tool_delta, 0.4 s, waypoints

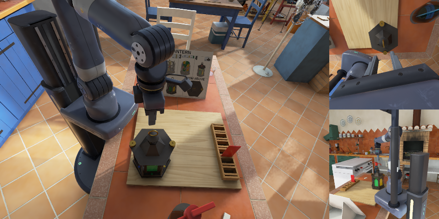R -11 382 305, 0 100 1, 23 1 -97, 36. Base. Camera 748, 6 75 66, 100 -8 0

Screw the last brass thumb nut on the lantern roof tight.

done
